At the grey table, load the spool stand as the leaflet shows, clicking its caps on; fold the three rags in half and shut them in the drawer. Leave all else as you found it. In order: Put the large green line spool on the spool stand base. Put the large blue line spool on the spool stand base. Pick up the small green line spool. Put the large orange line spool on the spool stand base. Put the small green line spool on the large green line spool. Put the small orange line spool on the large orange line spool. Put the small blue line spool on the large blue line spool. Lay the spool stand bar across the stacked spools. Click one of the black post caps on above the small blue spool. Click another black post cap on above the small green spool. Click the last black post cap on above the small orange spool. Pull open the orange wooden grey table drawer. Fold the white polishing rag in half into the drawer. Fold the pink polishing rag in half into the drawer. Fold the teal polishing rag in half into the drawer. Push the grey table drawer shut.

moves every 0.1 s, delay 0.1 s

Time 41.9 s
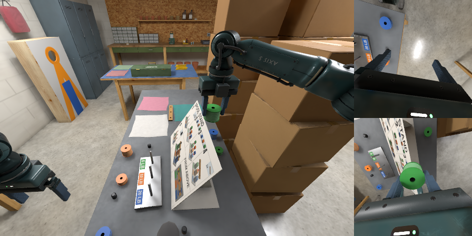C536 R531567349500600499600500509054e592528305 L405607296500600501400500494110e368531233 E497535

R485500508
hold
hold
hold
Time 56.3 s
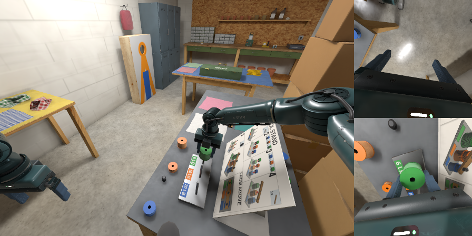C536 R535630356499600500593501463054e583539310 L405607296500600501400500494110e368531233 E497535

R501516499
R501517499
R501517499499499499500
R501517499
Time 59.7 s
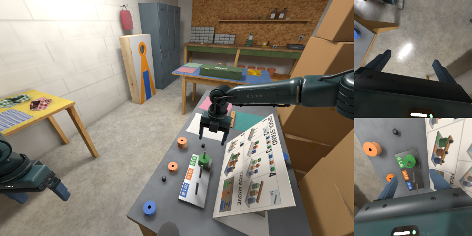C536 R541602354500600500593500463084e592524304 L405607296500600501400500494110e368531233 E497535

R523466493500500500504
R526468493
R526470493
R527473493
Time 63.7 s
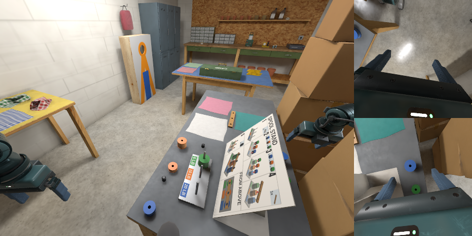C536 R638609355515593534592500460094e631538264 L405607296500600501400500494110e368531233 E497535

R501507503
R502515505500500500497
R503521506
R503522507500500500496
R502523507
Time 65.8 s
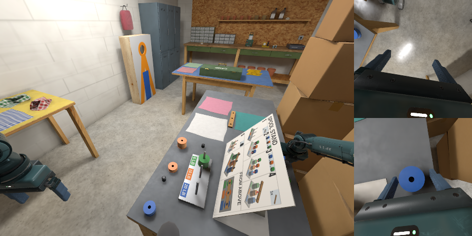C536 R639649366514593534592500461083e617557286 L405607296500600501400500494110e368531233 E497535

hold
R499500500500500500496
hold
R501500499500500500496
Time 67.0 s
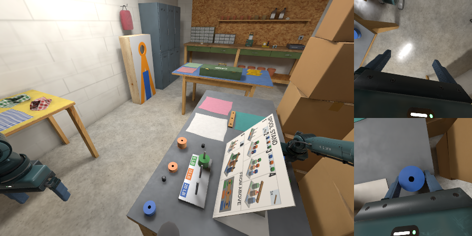C536 R639649366515593534592500460059e617557286 L405607296500600501400500494110e368531233 E497535

hold
R500500500500500500496
hold
R500500500500500500496
hold
R500500500500500500505
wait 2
R502490498
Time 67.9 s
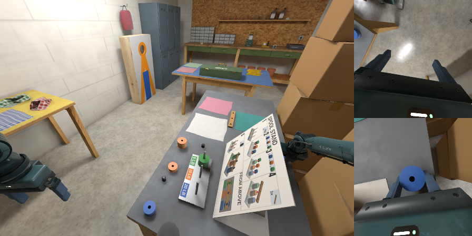C536 R638649366515593534592500460054e617557285 L405607296500600501400500494110e368531233 E497535

R504480496
R504474494
R503474493e512480487
R503473493e511479488
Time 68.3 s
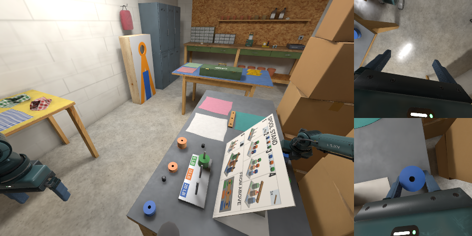C536 R640642364515593534592500460054e620552282 L405607296500600501400500494110e368531233 E497535

R502472494e511484485
R500471493500500500500e511485485
R499470493
R498469492
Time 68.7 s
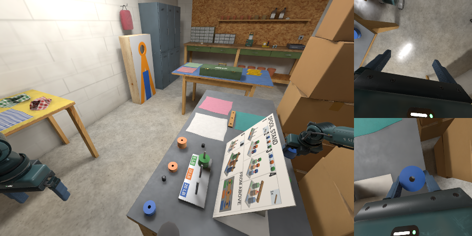C536 R641629361515593534592500460054e626543275 L405607296500600501400501494110e368531233 E497535

R498468492
R497466491
R496465490
R495465488
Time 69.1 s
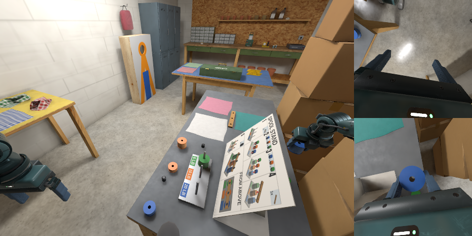C536 R640617358515593534592500460054e629540269 L405607296500600501400500494110e368531233 E497535

R495464488
R494465487
R493465486
R492466484
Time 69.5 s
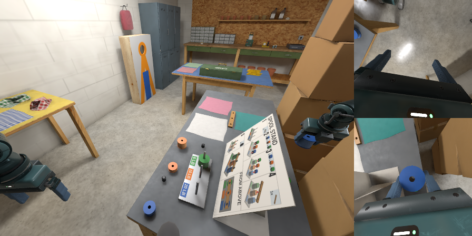C536 R638603353515593534592500461054e633538260 L405607296500600501400500494110e368531233 E497535

R492468483
R490470482
R487470481
R483470479
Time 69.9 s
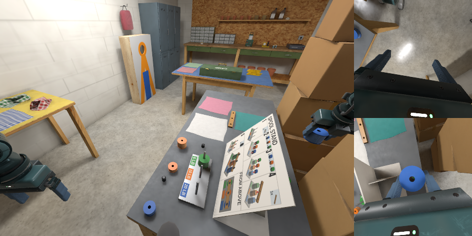C536 R633588345515593534592500461054e635539250 L405607296500600501400500494110e368531233 E497535

R479469476
R476470475
R473472474
R470477474500500501500
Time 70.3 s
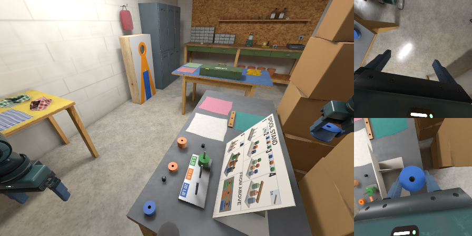C536 R626576336515593535592499461054e636541246 L405607296500600501400500494110e368531233 E497535

R468482475
R468489476
R467494478
R465498480
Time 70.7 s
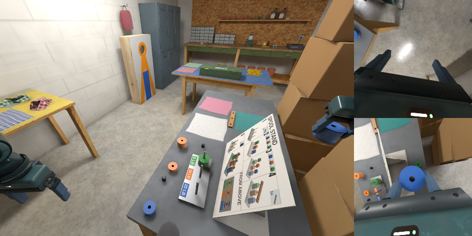C536 R614568326515592535592500461054e636542242 L405607296500600501400500494110e368531233 E497535

R462500482
R459501484
R457500485
R455500487
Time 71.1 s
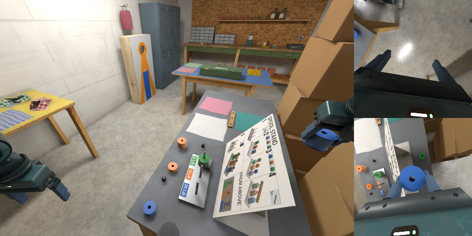C536 R599568318515592535592500460054e636541244 L405607296500600501400500494110e368531233 E497535

R454500488e494479525
R455500490e492474528
R456499491e490472530
R457501492e485473534
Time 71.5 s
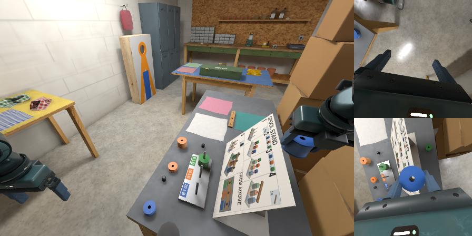C536 R580568313516592535592499460054e634532254 L405607296500600501400500494110e368531233 E497535

R459502494e483472533
R461504495500500501500
R461507496
R461512497
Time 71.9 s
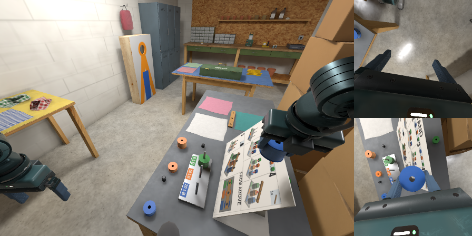C536 R563569310516592535592499460054e626521268 L405607296500600501400500494110e368531233 E497535

R461516499
R462520500
R463522500
R466523500e463494533
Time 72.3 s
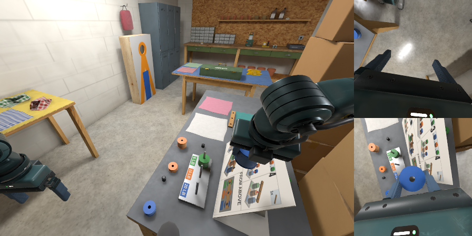C536 R545576309516592535592499460054e609514288 L405607296500600501400500494110e368531233 E497535

R468524500e463499530
R471524500e466502526
R474525499
R478523500
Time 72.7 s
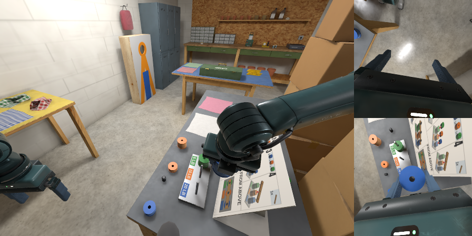C536 R534585309516592535592500460054e597514297 L405607296500600501400500494110e368531233 E497535

R481523499
R483523499
R485525499
R486526500
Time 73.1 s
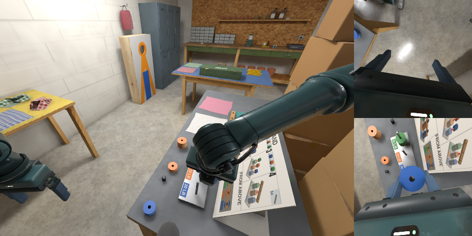C536 R525596308516592535592500460054e584520306 L405607296500600501400500494110e368531233 E497535

R488526500e483514511
R490526499499500500500e484514509
R490526499e485516508
R491527500e485518507
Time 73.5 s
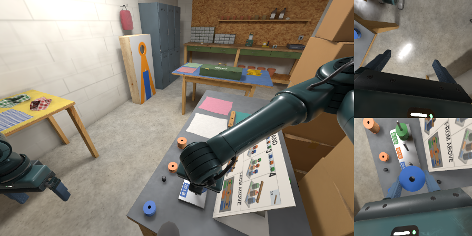C536 R520607308516593534592499460054e576527310 L405607296500600501400500494110e368532233 E497535

R493525500e488516506
R496515500
R499505499
hold
